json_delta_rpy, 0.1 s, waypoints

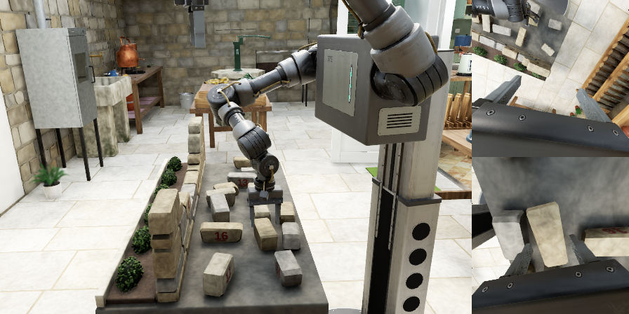R 335 -73 78, 0 0 -100, 100 -5 0, 73. L 544 141 671, 0 0 -100, 0 100 0, 110. Base. Camera 629 1060 702, -17 -93 -32, -98 19 -3

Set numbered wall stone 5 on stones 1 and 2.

{"right": {"position": {"x": 1.0, "y": -0.5, "z": -15.1}, "rotation": {"roll": 0.1, "pitch": 0.5, "yaw": 0.0}}, "left": {"position": {"x": 0.3, "y": -1.0, "z": 0.0}}}
